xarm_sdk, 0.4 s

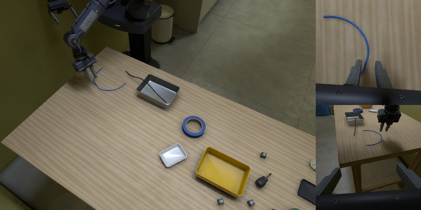R 408 -121 974, 31 84 -43, 95 -29 13, 110. L 638 225 867, 7 34 -94, 98 -20 0, 25. Base. Camera 1184 919 1763, -51 -27 -81, -49 87 1
right.set_servo_cartesian([407.8, -121.0, 974.2, 163.9, -63.2, 87.5])
right.set_gripper_position(850)
left.set_servo_cartesian([637.5, 224.9, 867.4, 180.0, -20.5, 78.5])
left.set_gripper_position(197)
base.move(0.0, 0.0, 0.0)

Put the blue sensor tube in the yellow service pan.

right.set_servo_cartesian([408.0, -120.8, 974.2, 163.8, -63.1, 87.6])
left.set_servo_cartesian([643.3, 252.6, 827.0, 180.0, -20.5, 77.8])
